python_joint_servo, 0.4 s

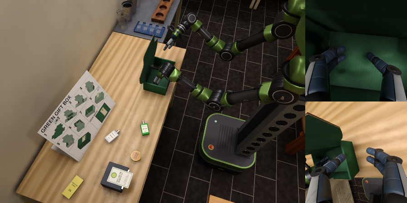R joints 10 29 92 61 -87 105, 706 -178 991, 42 31 -85, -17 -90 -41, 49, tips 0 -34 145, 12 32 147, -12 33 146. L joints -12 32 77 32 -82 97, 718 49 882, 37 6 -93, 2 -100 -6, 50, tips 0 34 146, 12 -33 147, -12 -33 147. Torso joints 577. Base. Camera 492 935 2089, 14 -51 -85, -95 -30 3
right.servo_j([0.167, 0.505, 1.607, 1.060, -1.523, 1.832])
right.gripper.move(0.049)
right.move_thumb(0.000, -0.034, 0.145)
right.move_index(0.012, 0.032, 0.147)
right.move_middle(-0.012, 0.033, 0.146)
left.servo_j([-0.203, 0.555, 1.341, 0.559, -1.426, 1.694])
left.gripper.move(0.050)
left.move_thumb(0.000, 0.034, 0.146)
left.move_index(0.012, -0.033, 0.147)
left.move_middle(-0.012, -0.033, 0.147)
torso.move(0.577)
base.move(0.000, 0.000, 0.000)

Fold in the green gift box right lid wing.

right.servo_j([0.283, 0.681, 1.244, 1.287, -1.547, 1.926])
right.gripper.move(0.050)
left.servo_j([-0.200, 0.552, 1.316, 0.566, -1.407, 1.679])
left.gripper.move(0.051)
left.move_thumb(0.000, 0.035, 0.146)
left.move_middle(-0.012, -0.030, 0.148)
